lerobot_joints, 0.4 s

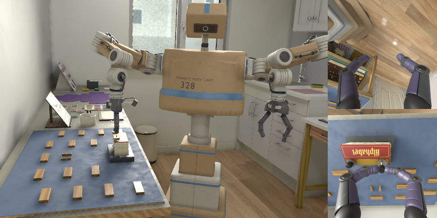R joints 118 37 -122 98 -71 19 126, 416 -312 127, 0 1 -100, 93 37 0, 10, tips 0 -14 129, 0 12 130. L joints 126 46 -121 121 -74 18 40, 344 317 150, 0 0 -100, 51 86 0, 68, tips 0 43 146, 0 -42 147. Torso joints 490. Base. Camera 1592 117 518, -96 -19 -22, -20 98 3
{"right_j1.pos": 118.1, "right_j2.pos": 36.8, "right_j3.pos": -122.5, "right_j4.pos": 97.8, "right_j5.pos": -71.3, "right_j6.pos": 18.9, "right_j7.pos": 126.4, "right_grip.pos": 8, "right_thumb_x.pos": 0.0, "right_thumb_y.pos": -14.4, "right_thumb_z.pos": 129.1, "right_index_x.pos": 0.0, "right_index_y.pos": 11.9, "right_index_z.pos": 129.8, "left_j1.pos": 126.4, "left_j2.pos": 46.3, "left_j3.pos": -121.0, "left_j4.pos": 120.5, "left_j5.pos": -74.1, "left_j6.pos": 17.6, "left_j7.pos": 39.9, "left_grip.pos": 54, "left_thumb_x.pos": 0.0, "left_thumb_y.pos": 42.6, "left_thumb_z.pos": 145.8, "left_index_x.pos": 0.0, "left_index_y.pos": -41.9, "left_index_z.pos": 146.7, "t1.pos": 490.0, "forward.pos": 0.0, "left.pos": 0.0, "turn_left.pos": 0.0}

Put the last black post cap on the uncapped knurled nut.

{"right_j1.pos": 116.1, "right_j2.pos": 36.9, "right_j3.pos": -122.7, "right_j4.pos": 97.5, "right_j5.pos": -70.1, "right_j6.pos": 17.2, "right_j7.pos": 126.4, "right_grip.pos": 0, "right_thumb_x.pos": 0.0, "right_thumb_y.pos": -10.3, "right_thumb_z.pos": 127.0, "right_index_x.pos": 0.0, "right_index_y.pos": 5.1, "right_index_z.pos": 126.5, "left_j1.pos": 126.4, "left_j2.pos": 46.3, "left_j3.pos": -121.0, "left_j4.pos": 120.5, "left_j5.pos": -74.1, "left_j6.pos": 17.6, "left_j7.pos": 39.9, "left_grip.pos": 54, "left_thumb_x.pos": 0.0, "left_thumb_y.pos": 42.4, "left_thumb_z.pos": 145.8, "left_index_x.pos": 0.0, "left_index_y.pos": -42.7, "left_index_z.pos": 146.7, "t1.pos": 490.0, "forward.pos": 0.0, "left.pos": 0.0, "turn_left.pos": 0.0}
